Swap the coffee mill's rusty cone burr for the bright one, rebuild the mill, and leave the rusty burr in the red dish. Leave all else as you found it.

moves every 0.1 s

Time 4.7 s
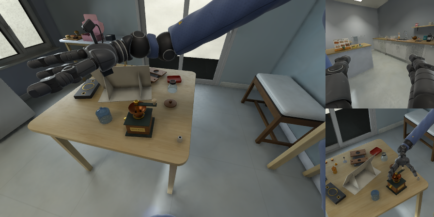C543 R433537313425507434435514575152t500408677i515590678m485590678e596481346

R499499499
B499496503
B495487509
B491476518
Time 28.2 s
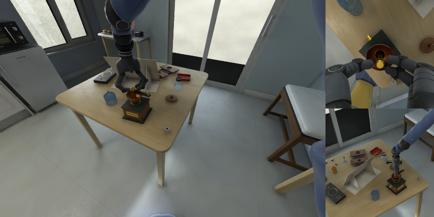C543 R461596388500600500593500536028t500474658i515525660m485524660e538450323

R498499499500553499500
R499499500500553499500
R499499500500552500500e515516519
R500499499500553500500
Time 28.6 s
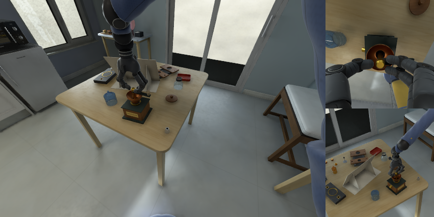C543 R461596389500600500594500467028t500474658i515525660m485524660e546456331

R499499499500553500500
R499499500500552500500e512518518
R499500500499551499500
R500499499500550499500
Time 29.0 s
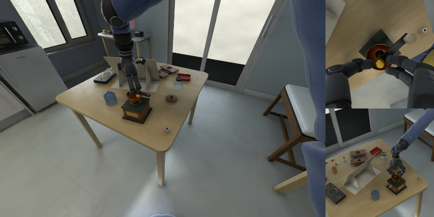C543 R461596389500600499534499406028t500474658i515525660m485524660e553463339

R500499499500550500500e511518516
R500499498500550500500
R499499499500550500500
R499500499500550500500e508519515
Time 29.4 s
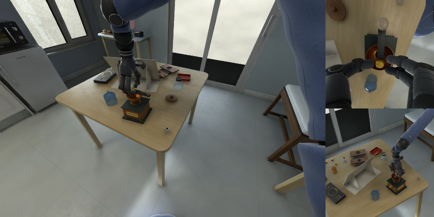C543 R462596389499600500460499408028t500474658i515525660m485524660e559471345

R499500499499551500500
R500499499499551500500e506517512
R500499499500550499500
R499498498500549499500
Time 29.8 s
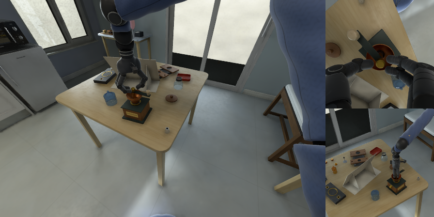C543 R462596389499600500412499453028t500474658i515525660m485524660e562477350

R499500498500549500500e506518512
R499500499500548500500
R498499498500548500500
R498499498500548500500e503516509
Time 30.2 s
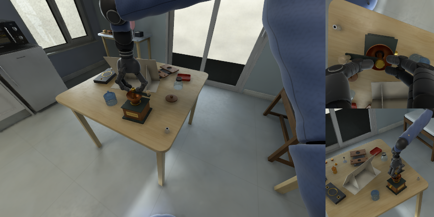C543 R462596388499600500406499533028t500474658i515525660m485524660e565485355

R499499499500549500500
R499499498500549500500e502514508
R499500498500548500500
R499499499500543500500t500506500i500495500m500495500e500510505
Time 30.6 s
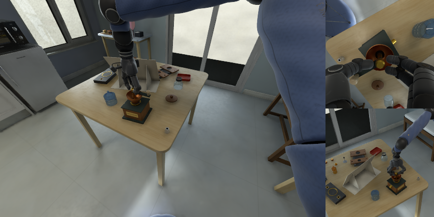C543 R462596388500600501452499588028t500474658i515525660m485524660e566491358

R498499499500532500500e498499499
R499498498500520500500i500495500m500495500e496491495
R499498498t500498500i500495500m500495500
R499499499500502500500i500495500m500495500
